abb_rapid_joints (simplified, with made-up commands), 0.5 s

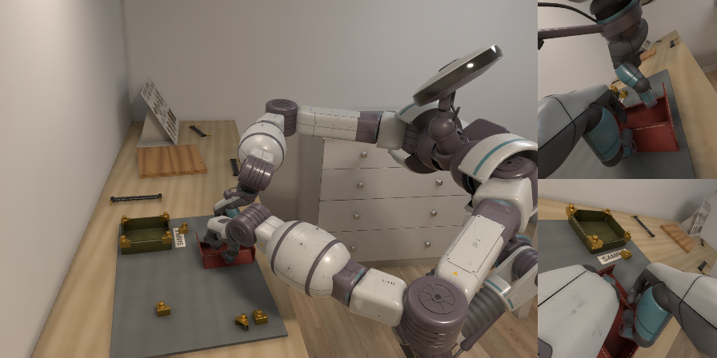R joints 129 33 -96 102 70 -103 132, 766 -104 31, -5 15 -99, 43 -89 -16, 7, tips 24 38 133, 27 76 134, 8 54 93. L joints 105 37 -70 95 87 -46 -16, 813 -30 33, 11 -27 -96, -40 87 -29, 5, tips 26 -41 132, 26 -79 136, 8 -54 93. Torso joints 285. Base. Camera 995 1091 744, -25 -89 -39, -96 26 3
T_ROB_R: MoveAbsJ [128.5,33.1,-96.2,102.5,69.7,-103.2,132.3], v10, fine, tool0;
T_ROB_R: g_MoveTo 6.6;
T_ROB_R: Set_thumb [24.0,38.1,133.4];
T_ROB_R: Set_index [26.6,75.6,134.3];
T_ROB_R: Set_middle [8.4,54.5,93.1];
T_ROB_L: MoveAbsJ [104.7,37.2,-69.7,95.5,87.2,-45.9,-15.6], v10, fine, tool0;
T_ROB_L: g_MoveTo 5.3;
T_ROB_L: Set_thumb [26.0,-41.2,132.2];
T_ROB_L: Set_index [25.9,-79.5,135.8];
T_ROB_L: Set_middle [8.3,-54.3,93.0];
Set_torso [284.9];
Set_base [0.0,0.0,0.0];

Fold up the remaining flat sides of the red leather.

T_ROB_R: MoveAbsJ [128.3,32.8,-95.5,102.4,69.8,-103.7,132.3], v10, fine, tool0;
T_ROB_R: g_MoveTo 9.0;
T_ROB_R: Set_thumb [24.0,37.2,132.7];
T_ROB_R: Set_index [25.8,80.5,136.7];
T_ROB_R: Set_middle [8.4,54.5,93.2];
T_ROB_L: MoveAbsJ [104.9,37.2,-70.0,95.5,87.8,-45.1,-15.6], v10, fine, tool0;
T_ROB_L: g_MoveTo 11.0;
T_ROB_L: Set_thumb [23.9,-35.7,134.2];
T_ROB_L: Set_index [25.7,-79.2,135.7];
T_ROB_L: Set_middle [8.3,-54.3,93.1];
Set_base [0.1,0.1,0.0];
